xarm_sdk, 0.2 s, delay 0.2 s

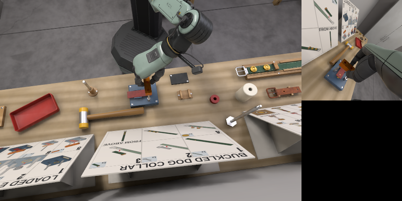R 633 462 126, 5 -9 -99, 72 -69 10, 9, tips 20 36 148, 21 73 150, 8 54 76, -13 51 68. Base. Camera 866 622 708, -29 -18 -94, -50 87 -1
arm.set_servo_cartesian([633.1, 462.1, 126.4, 174.3, 1.4, 46.1])
arm.set_gripper_position(65)
arm.move_thumb(20.2, 35.9, 148.2)
arm.move_index(21.0, 73.4, 149.6)
arm.move_middle(8.5, 54.1, 76.1)
arm.move_ring(-13.4, 51.2, 67.7)
base.move(0.0, 0.0, 0.0)

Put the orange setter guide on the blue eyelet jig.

arm.set_servo_cartesian([637.0, 463.9, 112.4, 174.5, 1.7, 45.1])
arm.set_gripper_position(0)
arm.move_thumb(24.2, 58.0, 141.1)
arm.move_index(25.0, 52.5, 141.6)
arm.move_middle(8.4, 54.3, 76.2)
arm.move_ring(-13.3, 50.5, 67.3)
base.move(-0.1, 0.0, 0.0)
